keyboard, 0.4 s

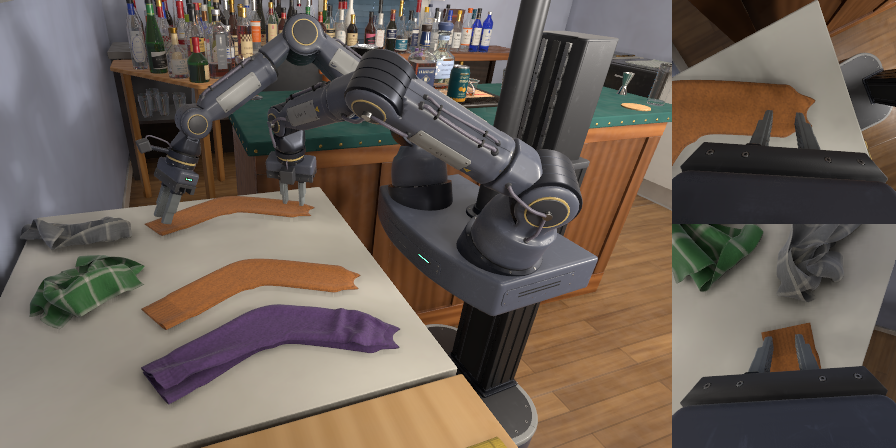R -372 486 874, -33 90 -29, -67 0 74, 31. L -85 486 983, 3 98 21, 98 0 -18, 31. Base. Camera 1301, 2 49 87, 100 -4 0

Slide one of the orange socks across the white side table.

R> f8 L> f9
